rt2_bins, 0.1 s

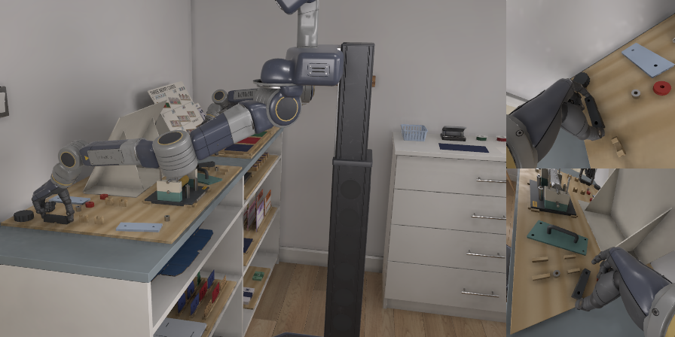R 461 -374 63, -13 11 -98, 65 76 0, 59, tips 15 -4 124, 15 97 125, 6 44 74, -10 40 66, -21 39 60. L 702 293 28, -1 -17 -98, -100 4 0, 48, tips 15 -3 124, 15 -89 125, 7 -44 74, -10 -40 66, -21 -39 59. Base. Camera -134 1541 569, 20 -94 -27, -98 -21 1

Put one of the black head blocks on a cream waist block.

0 128 128 128 128 128 128 98 128 128 128 128 128 128 128 128 128 128 128 128 128 128 128 128 128 128 128 128 128 168 128 126 127 128 130 127 128 128 128 128 128 128 128 127 127 128 128 128
